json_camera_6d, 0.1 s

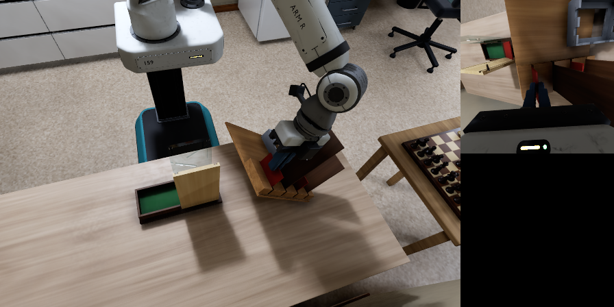R 105 25 608, -38 61 70, 87 -3 49, 5. Base. Camera 709, 5 -54 -84
{"arm": {"position": [0.105, 0.025, 0.608], "rotation": [-0.320, -0.792, 0.520, 0.869, -0.026, 0.494], "gripper": 0.005}, "base": [0.000, 0.000, 0.000]}

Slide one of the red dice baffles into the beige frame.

{"arm": {"position": [0.097, -0.003, 0.584], "rotation": [-0.325, -0.790, 0.520, 0.788, 0.078, 0.611], "gripper": 0.004}, "base": [0.000, 0.000, 0.000]}
